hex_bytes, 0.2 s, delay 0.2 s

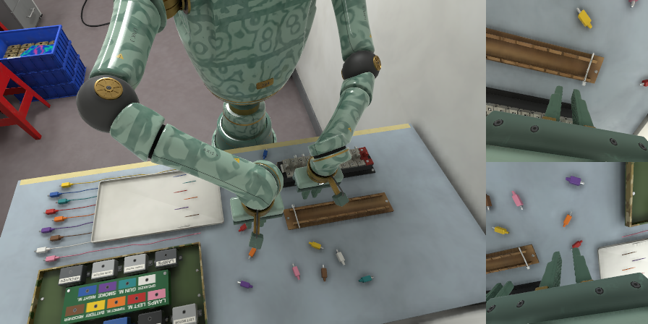R 27 649 231, 0 100 0, -98 0 -18, 20. L 185 685 328, 0 100 0, -98 0 -18, 17. Base. Camera 769, 0 84 54, 100 0 0

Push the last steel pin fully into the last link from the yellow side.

800800800800800800D087FC83C945800800800D86800800800
